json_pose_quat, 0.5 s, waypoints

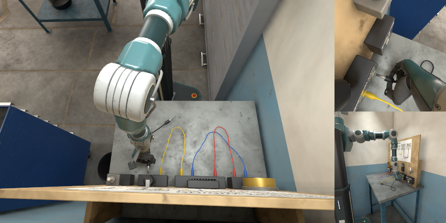R 89 -593 869, 58 -14 -80, -81 -23 -55, 2, tips 18 34 106, 19 58 107, 7 45 63, -10 43 56, -22 41 51. Base. Camera 232 -627 1705, -18 32 -93, 93 36 -5
{"arm": {"position": [0.089, -0.593, 0.869], "rotation": [0.139, -0.731, 0.605, -0.283], "gripper": 0.002, "thumb": [0.018, 0.034, 0.106], "index": [0.019, 0.058, 0.107], "middle": [0.007, 0.045, 0.063], "ring": [-0.010, 0.043, 0.056], "little": [-0.022, 0.041, 0.051]}, "base": [0.000, 0.000, 0.000]}

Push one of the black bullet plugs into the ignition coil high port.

{"arm": {"position": [0.093, -0.604, 0.869], "gripper": 0.000, "thumb": [0.021, 0.051, 0.096], "index": [0.022, 0.041, 0.097], "little": [-0.021, 0.041, 0.052]}}
